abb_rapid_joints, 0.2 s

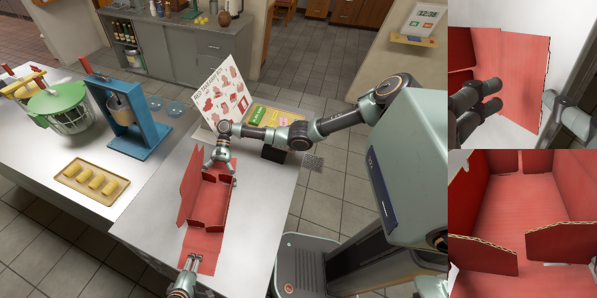R joints 34 8 53 67 -93 -6, 584 -112 24, -1 87 -50, 100 2 1, 126, tips 0 -77 144, 12 78 143, -12 75 145. L joints 33 16 67 53 -102 -88, 578 227 34, 0 -62 -79, -1 79 -62, 40, tips 0 29 146, 12 -28 146, -12 -28 146. Torso joints 737. Base. Camera 451 344 796, 14 -63 -76, -98 -20 -1
T_ROB_R: MoveAbsJ [33.9,8.3,52.7,66.7,-93.3,-6.1], vmax, fine, tool0;
T_ROB_R: g_MoveTo 126.1;
T_ROB_R: Set_thumb [0.0,-76.8,144.0];
T_ROB_R: Set_index [11.5,78.4,143.5];
T_ROB_R: Set_middle [-11.5,75.3,145.4];
T_ROB_L: MoveAbsJ [32.7,16.3,66.6,52.6,-101.6,-88.2], vmax, fine, tool0;
T_ROB_L: g_MoveTo 40.0;
T_ROB_L: Set_thumb [0.0,29.1,145.7];
T_ROB_L: Set_index [11.5,-28.2,146.3];
T_ROB_L: Set_middle [-11.5,-27.9,146.4];
Set_torso [737.1];
Set_base [0.0,0.0,0.0];

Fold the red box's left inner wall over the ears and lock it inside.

T_ROB_R: MoveAbsJ [33.8,8.3,52.5,66.6,-93.2,-6.3], vmax, fine, tool0;
T_ROB_R: g_MoveTo 121.0;
T_ROB_R: Set_thumb [0.0,-54.4,150.3];
T_ROB_R: Set_index [11.5,65.7,148.5];
T_ROB_R: Set_middle [-11.5,52.1,152.2];
T_ROB_L: MoveAbsJ [32.5,15.3,66.6,51.7,-101.1,-88.1], vmax, fine, tool0;
T_ROB_L: g_MoveTo 40.6;
T_ROB_L: Set_thumb [0.0,29.0,145.8];
T_ROB_L: Set_index [11.5,-28.7,146.2];
T_ROB_L: Set_middle [-11.5,-27.4,146.1];
Set_base [0.0,0.1,0.0];
